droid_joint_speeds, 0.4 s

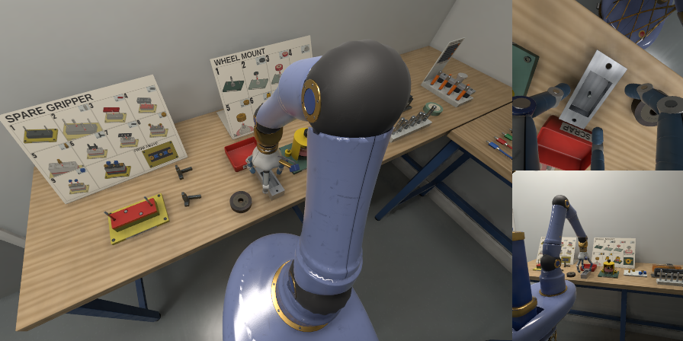R joints 4 13 5 127 -2 40 -101, 408 0 54, 0 -1 -100, -23 97 -1, 83, tips 0 -50 147, 43 25 146, -43 25 147. Torso joints 531. Base. Head -14 54. Camera 11 133 666, 57 -14 -81, -24 -97 0

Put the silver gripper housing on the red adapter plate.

[-0.01, 0.12, -0.01, 0.05, -0.03, -0.19, 0.05, 0.41, 0.000, 0.000, 0.000, 0.000, 0.000, 0.000, 0.000, 0.000, 0.000, 0.000, 0.000, 0.000, 0.000, 0.00, 0.00]
